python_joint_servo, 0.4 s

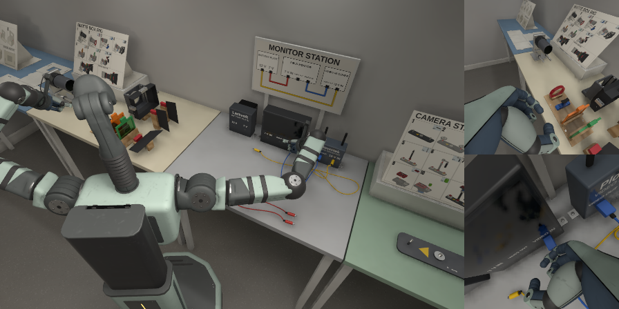R joints 157 93 38 67 71 -21 -2, 455 -571 101, 60 72 -35, 25 -58 -77, 13, tips 14 22 90, 14 57 92, 5 36 62, -9 34 55. L joints 170 64 50 110 79 -13 29, 472 332 315, 44 -60 -67, -54 -77 33, 11, tips 15 -23 91, 15 -56 92, 5 -37 62, -8 -33 56. Torso joints 623. Base. Camera -449 -289 955, 70 -3 -71, -3 -100 1
right.servo_j([2.736, 1.616, 0.656, 1.163, 1.239, -0.362, -0.035])
right.gripper.move(0.013)
right.move_thumb(0.014, 0.022, 0.090)
right.move_index(0.014, 0.057, 0.092)
right.move_middle(0.005, 0.036, 0.062)
right.move_ring(-0.009, 0.034, 0.055)
left.servo_j([2.965, 1.125, 0.877, 1.917, 1.382, -0.223, 0.505])
left.gripper.move(0.011)
left.move_thumb(0.015, -0.023, 0.091)
left.move_index(0.015, -0.056, 0.092)
left.move_middle(0.005, -0.037, 0.062)
left.move_ring(-0.008, -0.033, 0.056)
torso.move(0.623)
base.move(0.000, 0.000, 0.000)

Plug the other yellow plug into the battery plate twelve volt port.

right.servo_j([2.742, 1.685, 0.700, 1.351, 1.199, -0.201, -0.209])
right.move_thumb(0.014, 0.021, 0.090)
right.move_middle(0.005, 0.037, 0.062)
left.servo_j([2.964, 1.124, 0.877, 1.916, 1.382, -0.223, 0.505])
left.move_middle(0.005, -0.036, 0.062)
